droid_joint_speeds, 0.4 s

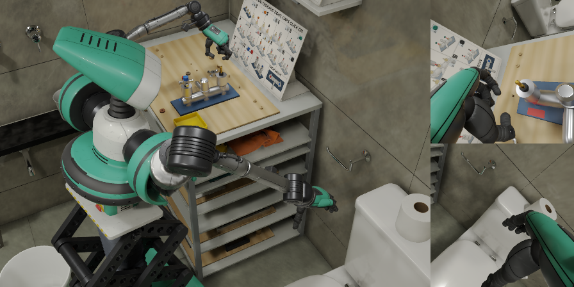R joints 25 146 -51 128 -7 13 129, 362 -468 932, 0 0 -100, 100 0 0, 96, tips 15 -12 123, 21 106 124, 4 106 125, -13 107 122, -28 104 102. L joints 103 47 -82 58 116 -76 -54, 641 280 983, 1 -1 -100, -44 90 -1, 19, tips 17 -23 107, 17 -71 108, 7 -43 73, -10 -39 63, -21 -40 58. Torso joints 199. Base. Camera -407 -1041 2045, 45 59 -67, 77 -63 -4

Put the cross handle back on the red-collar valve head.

[0.00, 0.00, 0.00, 0.00, 0.00, 0.00, 0.00, 0.00, 0.000, 0.000, 0.000, 0.000, 0.000, 0.000, 0.000, 0.000, 0.000, 0.000, 0.000, 0.000, 0.000, 0.000, 0.000, -0.23, 0.08, -0.08, -0.15, -0.13, 0.46, 0.29, 0.80, 0.000, 0.000, 0.000, 0.000, 0.000, 0.000, 0.000, 0.000, 0.000, 0.000, -0.001, 0.007, -0.001, 0.003, 0.002, 0.000, 0.000, 0.000, 0.000]
